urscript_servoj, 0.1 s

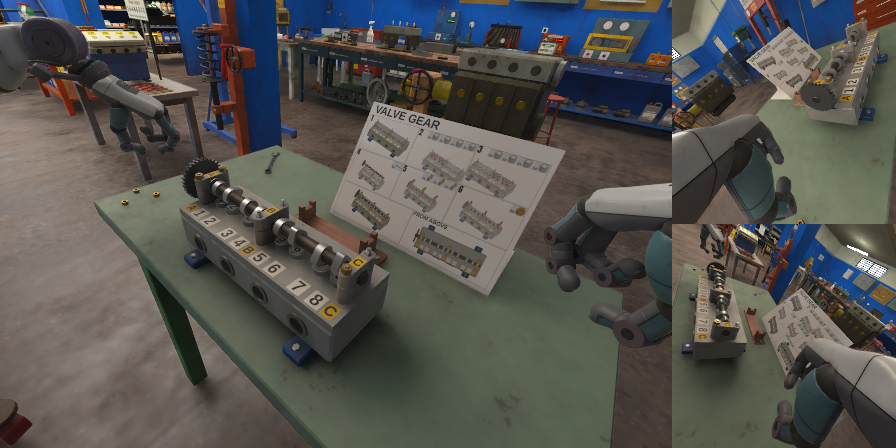R joints 143 80 -88 106 110 -72 -19, 667 -414 221, -1 0 -100, 70 72 0, 10, tips 24 37 133, 26 80 135, 9 54 92. L joints 127 91 -80 121 100 -63 -6, 595 418 141, 0 0 -100, -81 59 0, 11, tips 24 -36 133, 26 -81 135, 9 -54 93. Torso joints 289. Base. Camera 341 -347 448, 64 50 -58, 65 -76 6
servoj([2.4901, 1.3907, -1.5441, 1.8479, 1.9215, -1.2526, -0.3234]) # right
rq_move(234) # right
set_thumb([0.024, 0.037, 0.133]) # right
set_index([0.026, 0.080, 0.135]) # right
set_middle([0.009, 0.054, 0.092]) # right
servoj([2.2185, 1.5951, -1.3924, 2.1107, 1.7484, -1.1046, -0.1130]) # left
rq_move(231) # left
set_thumb([0.024, -0.036, 0.133]) # left
set_index([0.026, -0.081, 0.135]) # left
set_middle([0.009, -0.054, 0.093]) # left
set_torso([0.289])
set_base([0.000, 0.000, 0.0000])

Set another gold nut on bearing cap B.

servoj([2.5000, 1.3890, -1.5396, 1.8462, 1.9236, -1.2623, -0.3198]) # right
set_thumb([0.024, 0.036, 0.133]) # right
set_middle([0.009, 0.054, 0.093]) # right
servoj([2.2118, 1.6451, -1.4470, 2.0865, 1.7206, -1.0509, -0.1292]) # left
set_thumb([0.025, -0.036, 0.133]) # left
set_middle([0.009, -0.054, 0.092]) # left
set_torso([0.284])
set_base([0.000, 0.000, 0.0001])
